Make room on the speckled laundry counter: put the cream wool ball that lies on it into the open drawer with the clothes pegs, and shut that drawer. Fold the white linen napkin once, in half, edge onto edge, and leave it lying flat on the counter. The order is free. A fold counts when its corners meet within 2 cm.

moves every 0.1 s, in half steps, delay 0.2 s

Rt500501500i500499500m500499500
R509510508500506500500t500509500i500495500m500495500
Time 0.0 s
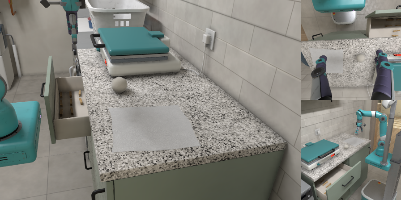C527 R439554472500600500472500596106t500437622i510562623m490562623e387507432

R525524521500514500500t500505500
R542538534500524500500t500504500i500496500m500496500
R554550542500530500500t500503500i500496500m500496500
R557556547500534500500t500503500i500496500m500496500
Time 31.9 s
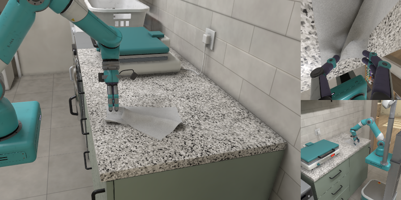C527 R472609453507593463518462409051t500467622i510532623m490532623e420520448

R501498494
R501498494
hold
hold
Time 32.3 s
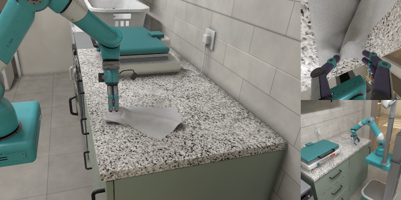C527 R472609451507593463518462409050t500467622i510532623m490532623e420520447

hold
R497486517508498501500
R494472529516490505500
R495454516522470506500
R498442494523450508500
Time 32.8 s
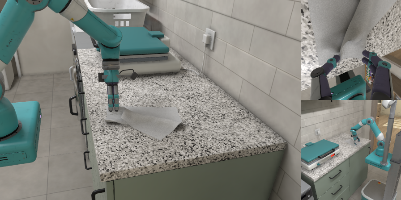C527 R472608452507593465519464408050t500468622i510532623m490532623e419519447

R502450479518436507500
R505468474507430502500
R507484472500430497500
R509488471496430495500
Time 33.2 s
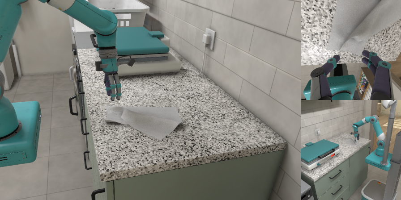C527 R472598453511598482549479416050t500468622i510532623m490532623e411514440

R512492469495430494500
R513496471496430491500
R514498472496430488500
R515500474498430484500
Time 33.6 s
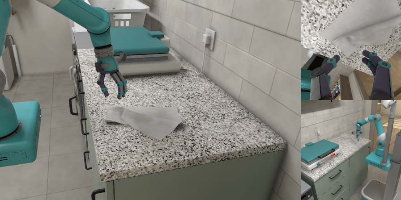C527 R474595447521597489584477451050t500468622i510532623m490532623e405511435

R517504475500432483500
R518506477501432482500
R521508477502434479500
R521510477502436479500
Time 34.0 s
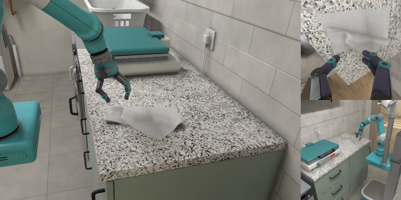C527 R477595442534594502594466498050t500468622i510532623m490532623e401509431

R519508481501448482500
R515504487502460486500
R508502494501478492500
hold
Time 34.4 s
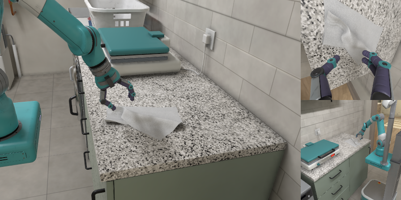C527 R482597437542588521580453537050t500468622i510532623m490532623e403510427

hold
hold
R524504492498498501500
R551510485498498504500
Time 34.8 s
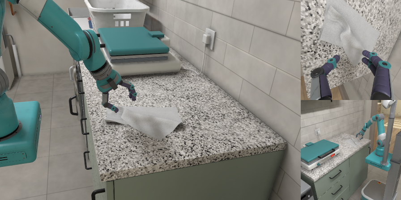C527 R483597437543587526575450544050t500468622i510532623m490532623e404510426

R572516479496500505500
R584518476496500505500
R587518473496500505500
R589518472496500505500
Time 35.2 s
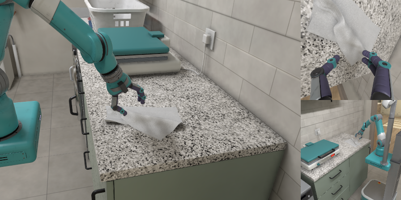C527 R492599434540588525576453545050t500468622i510532623m490532623e413514425

R579518476497502502500
R563518481497502502500
R542524486
R526530491
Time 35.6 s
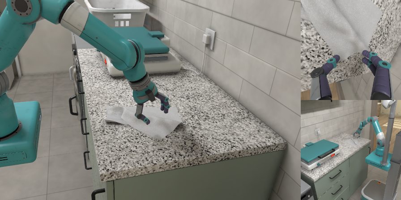C527 R510603428537590522577457546050t500468622i510532623m490532623e430524423

R514530495
R508528497
R502522499
R497516500
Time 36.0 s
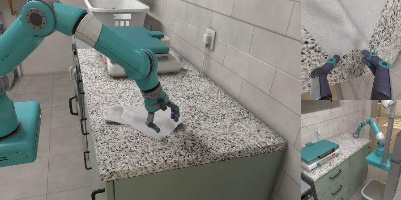C527 R516609426536591521578458547050t500468622i510532623m490532623e436530421

R488506501
R484504505t500498501
R481504504t500496501
R481502504
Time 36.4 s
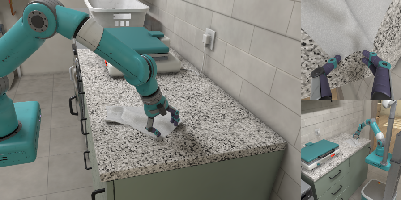C527 R516612426536591521578458547047t500470622i510532623m490532623e437531421

R484498505t500494501
R484492505t500493501
R488482504
R491476502t500497500
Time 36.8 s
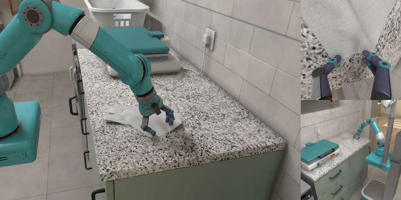C527 R512612427536591521578458547048t500470622i510532623m490532623e434528422

R496482501t500501500
Rt500502500
hold
hold
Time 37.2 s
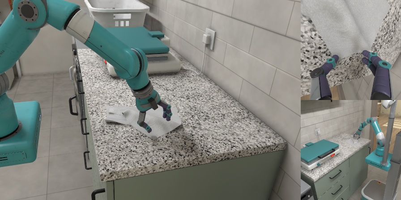C527 R510608427536591521578458546053t500465623i510532623m490532623e431526422

R480488510502504496500
R460476520502508493500
R440470529504514492500
R433476537506518491500
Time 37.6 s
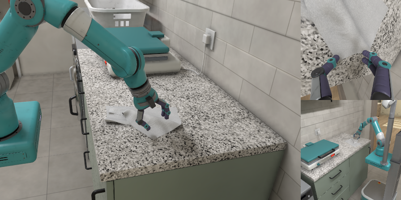C527 R507606428538590521578456545051t500466623i510532623m490532623e430524422

R429484542506520488500
R429494545507520485500
R432500545507520485500
R436502545505518486500
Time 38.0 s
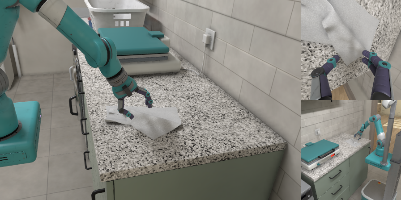C527 R493601436549585519579448532051t500466623i510532623m490532623e415514427

R449502535503516490500
R464504522504512495500
R480504510e487496502
R492504503
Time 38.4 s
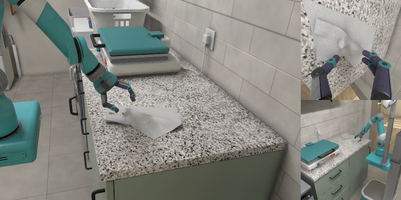C527 R481601445558580514577440521051t500466623i510532623m490532623e403510430

hold
hold
hold
R505506504498486501500
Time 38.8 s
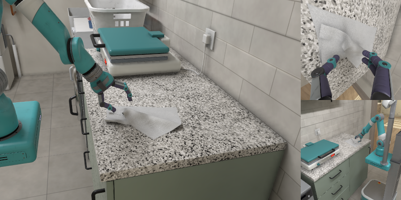C527 R479602446559580514577440519051t500466623i510532623m490532623e401509431

R506514508496472505500
R507516510496466508500
R507516510497464510500
R507516510498466507500
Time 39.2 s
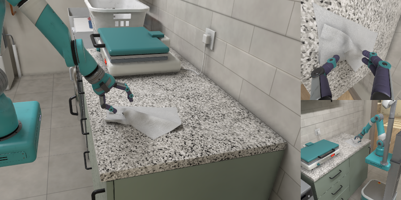C527 R480604447555581521575442530051t500466623i510532623m490532623e403510430

R509518508498470504500
R512516509500474503500
R516512508500482500500
R516506505500490500500
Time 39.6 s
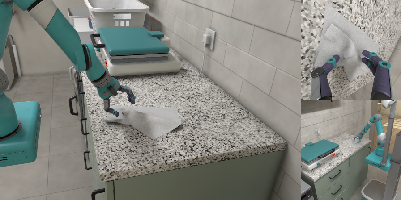C527 R482607449545584531568445548051t500466623i510532623m490532623e410512429

R514502505
R515500504
R515500504
R517498503
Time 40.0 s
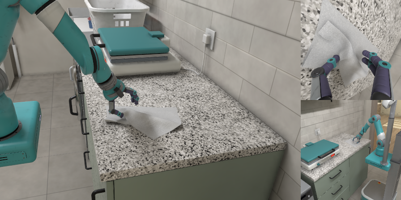C527 R485609450542584534565446553051t500466623i510532623m490532623e414514429

R516496501
R516496501
R514496502
hold
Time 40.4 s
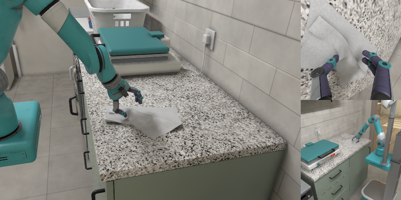C527 R488608451542584534565446553051t500466623i510532623m490532623e416515430

R503498500
hold
hold
hold
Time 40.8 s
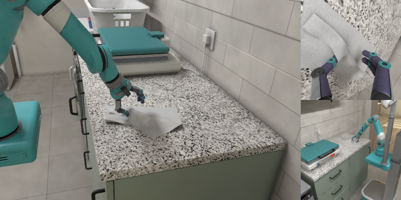C527 R490608451542584534565446553051t500466623i510532623m490532623e417516430

R509498498
R516496495
R521494492
R521492487502502499500
R519492481
R517494475502502496500
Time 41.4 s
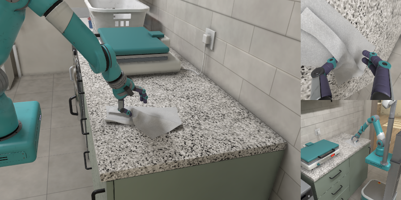C527 R493607450542584534565446553051t500466623i510532623m490532623e419516429

R517496473502504496500
R519498471502506496500
R520500470504504495500
R520502470504504495500
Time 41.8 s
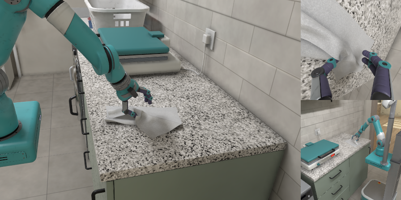C527 R496606445545583534565444550051t500466623i510532623m490532623e420517427

R519502471504504495500
R520504473504504492500
R523506473506502491500
R523506473507502492500
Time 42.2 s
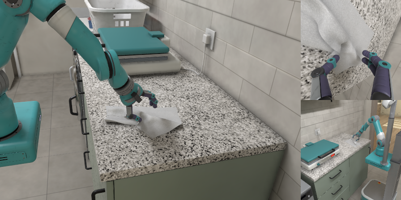C527 R501606439549580535565440547051t500466623i510532623m490532623e422519424

R521504477505502494500
R519502481504500492500
R517504483504500492500
R517504483504500492500
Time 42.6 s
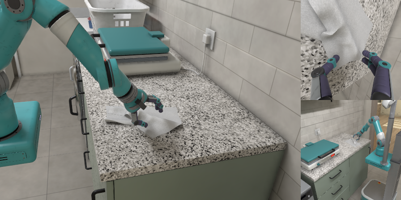C527 R506607434554576538562435543051t500466623i510532623m490532623e426521421

hold
R503500498
hold
hold
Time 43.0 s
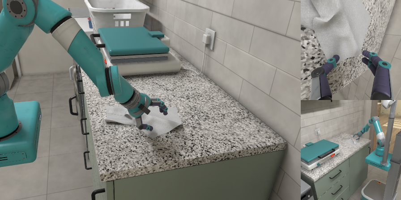C527 R509607431557572540559430542051t500466623i510532623m490532623e428523418

R486488505
R471476511
R462472516
R457476516
R453488520503496500500
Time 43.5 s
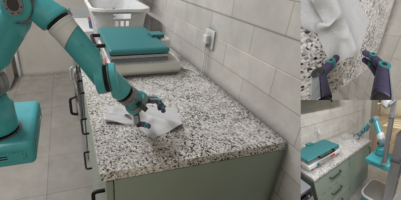C527 R506605432557572540558430542051t500466623i510532623m490532623e425521419

R449498525503492498500
R447504526503492498500
R450506527502494499500
R461510524502494499500
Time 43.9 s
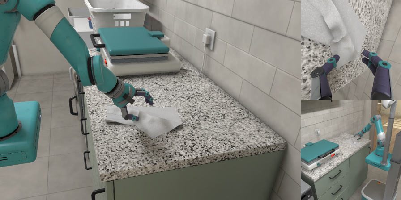C527 R496602436557571542557429542051t500466623i510532623m490532623e417516421

R475514521503496498500
R492518516505498496500
R504520512502498496500
R510518510
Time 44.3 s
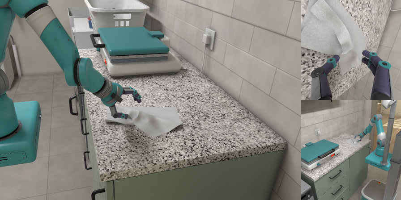C527 R488604441557569545554428543051t500466623i510532623m490532623e414514423

R513512508502500499500
R515506507
R515500507
R514500505
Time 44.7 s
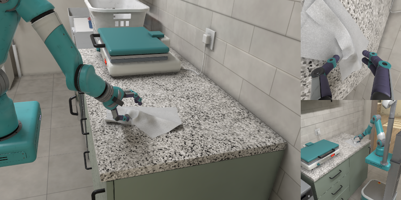C527 R489607444558567546552426543051t500466623i510532623m490532623e418516423

R514500505
R515500504
R516500501
R516498498
